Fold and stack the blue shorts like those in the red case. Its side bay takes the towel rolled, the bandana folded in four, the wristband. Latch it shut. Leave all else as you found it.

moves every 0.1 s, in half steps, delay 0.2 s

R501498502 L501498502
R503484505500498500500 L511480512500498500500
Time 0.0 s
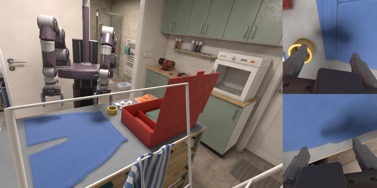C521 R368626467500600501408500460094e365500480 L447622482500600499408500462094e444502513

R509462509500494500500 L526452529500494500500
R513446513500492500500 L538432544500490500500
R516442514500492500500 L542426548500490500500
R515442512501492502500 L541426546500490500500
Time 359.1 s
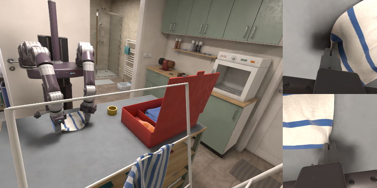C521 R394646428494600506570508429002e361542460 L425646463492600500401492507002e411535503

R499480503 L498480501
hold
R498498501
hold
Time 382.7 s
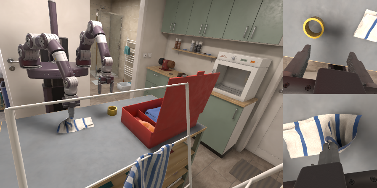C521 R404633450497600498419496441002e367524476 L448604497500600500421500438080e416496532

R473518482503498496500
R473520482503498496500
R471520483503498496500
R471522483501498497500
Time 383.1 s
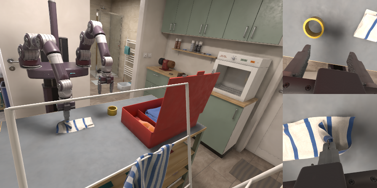C521 R398637446499600500420499440002e364525472 L448604497500600500421500438080e416496532

R475524486501498497500
R477524485
R479522486501500497500
R480522488
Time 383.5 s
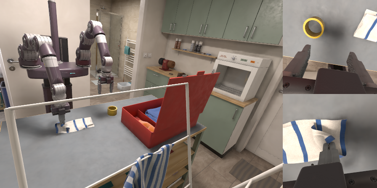C521 R393643442501600501421502439002e362527468 L448604497500600500421500438080e416496532

R481520489
R484518490500498500500
R487514493499498498513
R488508495500500500500
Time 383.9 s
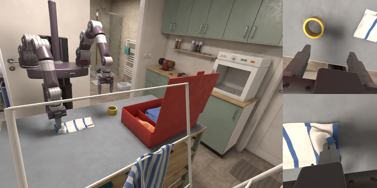C521 R389648439502600502421503439002e360531464 L448604497500600500421500438080e416496532

R487502493499500503515
R487498491
R487496491498500501508
R493492495
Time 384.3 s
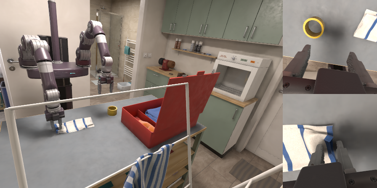C521 R387650438501600502421502438030e359533463 L448604497500600500421500438080e416496532

R504488498500500500507
R509488500
R512492501
R511498499
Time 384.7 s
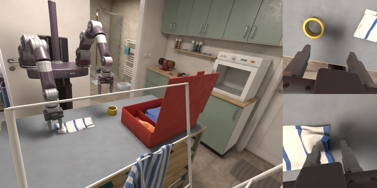C521 R386648436501600501421502438045e358532462 L447604497500600500421500438080e416496532

R508504498
hold
hold
hold
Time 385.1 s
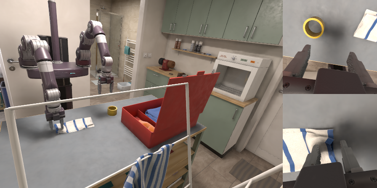C521 R388648436501600501421502438045e359533463 L448604497500600500421500438080e416496532

hold
R496502506498500501491
R493506508496500502479
R495506507
R497504504
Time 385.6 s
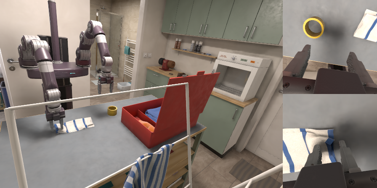C521 R388649437501600501421501438025e359533463 L447604497500600500421500438080e416496532

hold
hold
R498498501500500500489
hold
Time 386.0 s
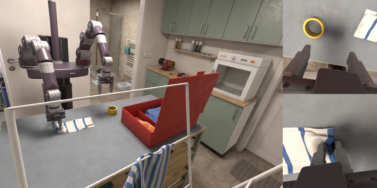C521 R388650437500600500421500438024e360534463 L448604497500600500421500438080e416496532

R498498501500500500487
hold
hold
R498500501
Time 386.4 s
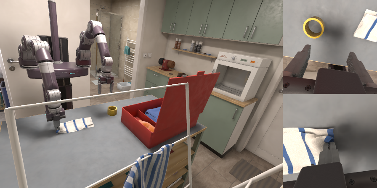C521 R388650437500600500421500438002e360534463 L448604497500600500421500438080e416496532

hold
R499498498
R502496495
R504498491
R504498491
R503498492
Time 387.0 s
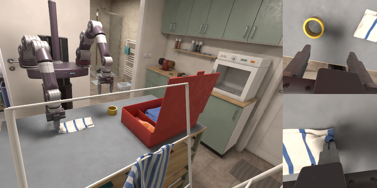C521 R388649436500600500421500438002e360534463 L448604497500600500421500438080e416496532

R503498492500500500514
hold
R500498500
hold
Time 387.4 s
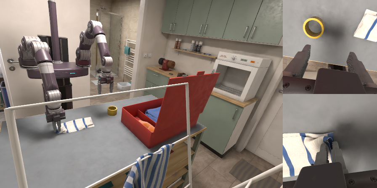C521 R389649434500600500421500438016e360535462 L448604497500600500421500438080e416496532

R498496501500500500518
R499494503
R500494504499500498512
R499494507
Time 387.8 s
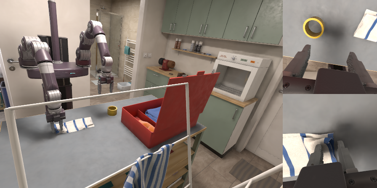C521 R389649434500600500421500438034e360535462 L448604497500600500421500438080e416496532

R498496510
hold
R499498503
hold
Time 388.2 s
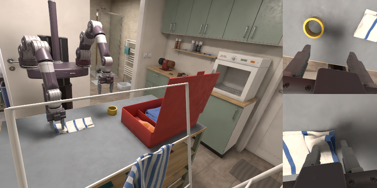C521 R390649436500600500421500438046e360534463 L447604497500600500421500438080e416496532

hold
R498502501502500499500
R497504504
R497508504
R497508504
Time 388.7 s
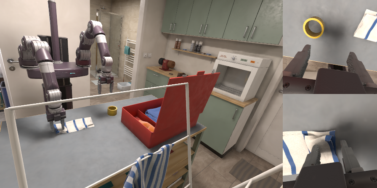C521 R390649436501600501421501438046e360534463 L448604497500600500421500438080e416496532

R499508503
R499506503499500498497
R499504503
R500500504500500500496
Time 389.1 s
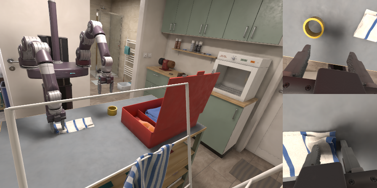C521 R390651436501600501421501438046e360536463 L448604497500600500421500438080e416496532

hold
R502500504500500500496
R502500504
R502498504500500500497
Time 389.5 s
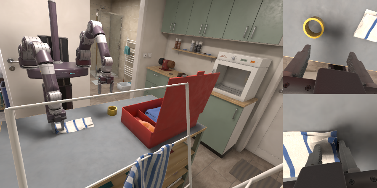C521 R390651436501600501421501438034e360536463 L448604497500600500421500438080e416496532

R503500505
R503500505500500500496
hold
R502500504500500500496
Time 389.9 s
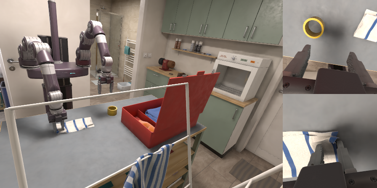C521 R391651437501600501421501438027e361536463 L448604497500600500421500438080e416496532

R502500504
R502500504500500500497
R502500504
R502500504500500500496
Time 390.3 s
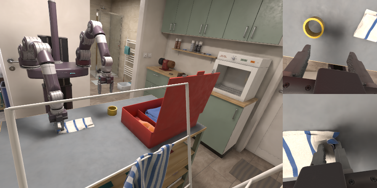C521 R391651438501600501421501438020e361536464 L447604497500600500421500438080e416496532

R502500504
R502500504500500500497
R502500504
R502500504500500500494
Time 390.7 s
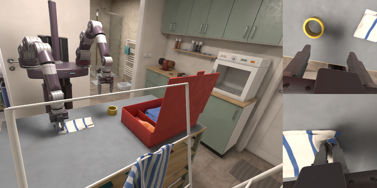C521 R392651438501600501422501438013e362537464 L447604497500600500421500438080e416496532

R502500504500500500494
R502500504
R503500505
R503498505
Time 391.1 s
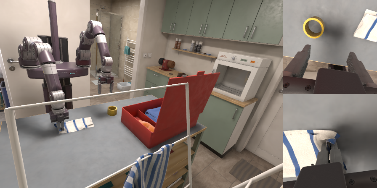C521 R393651439501600501422501438008e362537464 L447604497500600500421500438080e416496532

R505490506
R506478508
R508472507
R507472510
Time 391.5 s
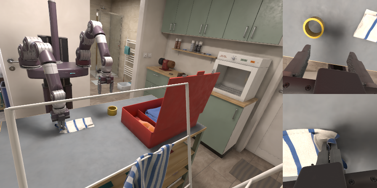C521 R394650440501600501422501438007e362536465 L448604497500600500421500438080e416496532

R509474509499502498500
R512474510
R512474510500502500500
R512478510
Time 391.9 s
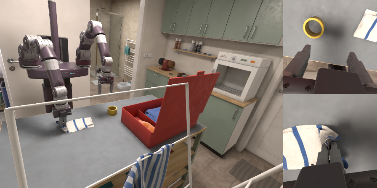C521 R396645441501600500421501439007e363532467 L448604497500600500421500438080e416496532

R505486506502502499500
hold
R498498501
hold
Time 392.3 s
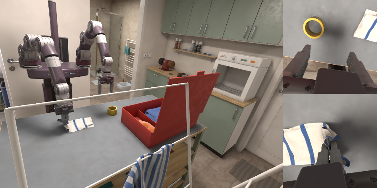C521 R398641443501600501420502440007e363529469 L448604497500600500421500438080e416496532

hold
hold
hold
R503490505500502500500
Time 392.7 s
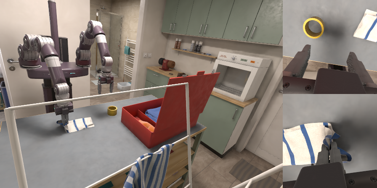C521 R398641443501600501420502440007e363529469 L448604497500600500421500438080e416496532

R506482508500504500500
R512478510500506500500
R514476511500506500500
R515476512498506501500
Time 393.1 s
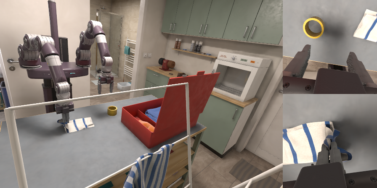C521 R399639444501600501419502441007e363528470 L448604497500600500421500438080e416496532

R516476514498506501500
R519478515500506500500
R521482514500508500500
R522488516501508502500
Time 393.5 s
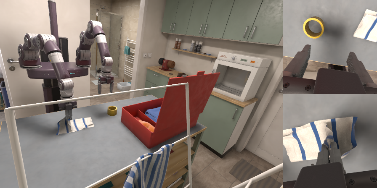C521 R403634446501600500416501445007e365525472 L448604497500600500421500438080e416496532

R522492518499508503500
R525498519498510501500
R526502521497510499500
R527506522496510500500
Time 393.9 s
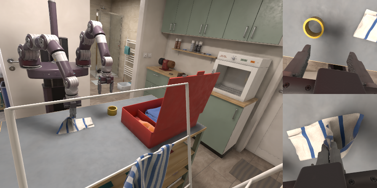C521 R409632449499600500413499450007e367525475 L448604497500600500421500438080e416496532

R526508521496510500500
R526510521496508500500
R525512519496506500500
R523514520
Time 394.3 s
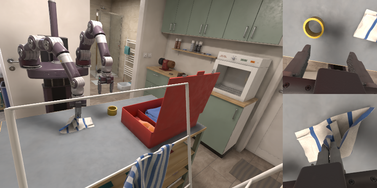C521 R415634453499600497410498457007e370528479 L448604497500600500421500438080e416496532

R521514519498502501500
R519516515
R516520514497500499500
R513522513497500499500
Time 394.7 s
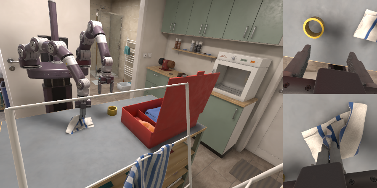C521 R420637457497600495409495459007e374533482 L448604497500600500421500438080e416496532

R513520512
R513520512
R510518511
hold
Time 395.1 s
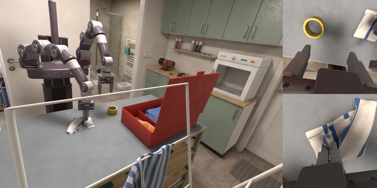C521 R424642460497600494409495460007e376539484 L448604497500600500421500438080e416496532

hold
hold
hold
R499504503498498501500 L500498504
R502508504498496501500 L504498509
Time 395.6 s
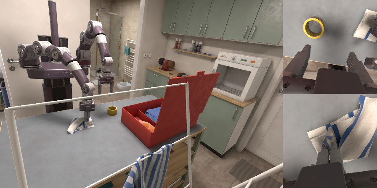C521 R425644461497600494409495460007e377542485 L448604497500600500421500438080e416496532

R504510504500496500500 L506496513
R504510504500494500500 L508496512
R504512504499494498500 L509496513
R503514505499494498500 L510496515
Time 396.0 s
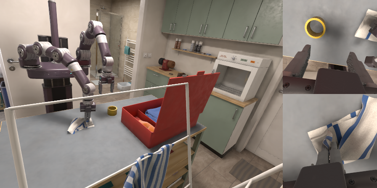C521 R426646461497600493410494458007e378544485 L449604498500600500421500438080e416496533

R503510505 L508496516
R504508504502496499509 L511496517
R504504504 L511496517
R506500504501498497514 L510496515
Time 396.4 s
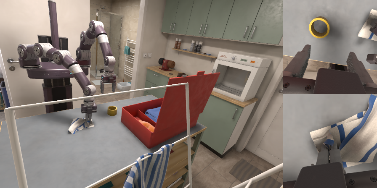C521 R427649462498600492411494454007e378547486 L451604501500600500421500438080e418495535

R510498506 L509496513
R512498510501500497500 L507496514
R513498512 L506496513
R515498512503500496500 L504496509
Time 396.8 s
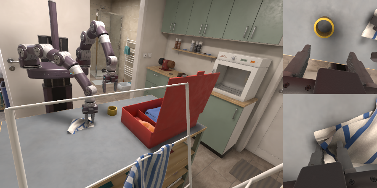C521 R429649463499600493412496453030e379549487 L454603504500600500421500438080e419495537

R516498514502500495500 L503496505
R515496512502500495500
R514492511502500495500
R509486509503498496500
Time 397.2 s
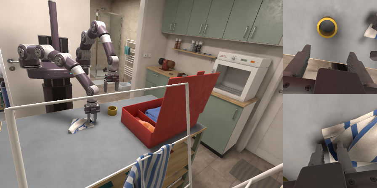C521 R433650466501600494412498453030e379551488 L456603506500600500421500438080e420495538

R508474507503496496500
R505464506502494495500
R500462504503494496500
R496464500502494499500
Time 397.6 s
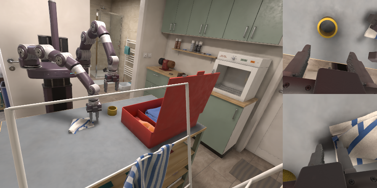C521 R436647467504600496412501452030e380549489 L456603506500600500421500438080e420495538

R492466497
R489468496501496502500
R487470496501494502500
R483470493503494501500
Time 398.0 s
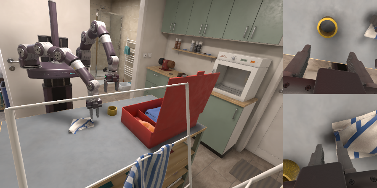C521 R436639468506600497414503448030e379542488 L456603506500600500421500438080e420495538

R480470492504496503500
R478472491503496505500
R478476491
R478478491500496504500
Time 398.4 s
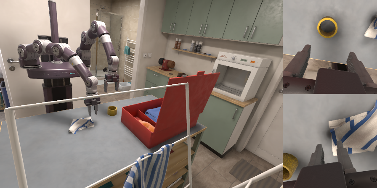C521 R433633466504600499417503445030e377536487 L456603506500600500421500438080e420495538

R476482492
R478484491500498504500
R486488494
hold
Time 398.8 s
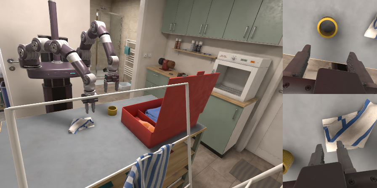C521 R429629464501600500418501443030e375531486 L456603506500600500421500438080e420495538

hold
hold
hold
L496498500
hold
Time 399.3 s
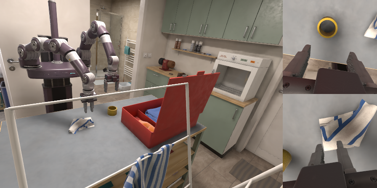C521 R427628464500600500418500443030e375530486 L456603506500600500421500438080e420495538

L496498500
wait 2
R495498494500492500500
R492498488500484500500
R490500485500480500500
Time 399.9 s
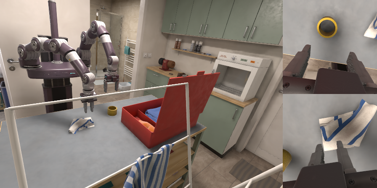C521 R427628464500600500418500443030e375530486 L456603506500600500421500438080e420495538

R492500484500478500503
R491500482500476500500
R490500480500476500500
R487500479500474500500
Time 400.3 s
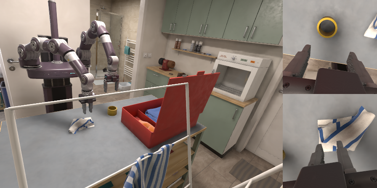C521 R426628461500600500427500432033e374530484 L456603506500600500421500438080e420495538

R487500479500472500500
R487502478500470500500 L496496500
R488504477499470498500
R488504477499468498500
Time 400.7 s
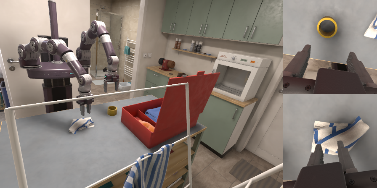C521 R424628456500600500442500419033e373531481 L456603506500600500421500438080e420495538

R486504476500468500503
R486504476500470500500
R486506476500470500500
R484508472500470500500
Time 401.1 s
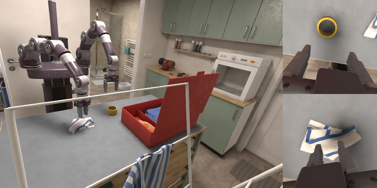C521 R422630451500600500462500407036e372532478 L456603506500600500421500438080e419495538

R481510471500472500500
R481514471500474500500
R480518470500474500500
R483520471500474500500
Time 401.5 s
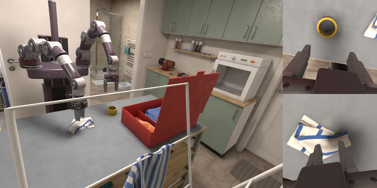C521 R419632445500600501484501401036e371534475 L456603506500600500421500438080e419495538

R483522475500476500500
R486524480500478500500
R487524482502478499500
R491524487502478499500
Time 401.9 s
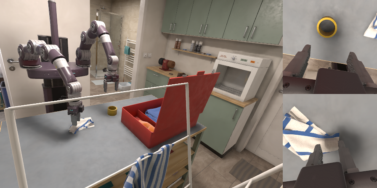C521 R416636439499600502503502400036e369539471 L456603506500600500421500438080e419495538

R494524492500480500500
R496514496
R496504500499496498500
hold
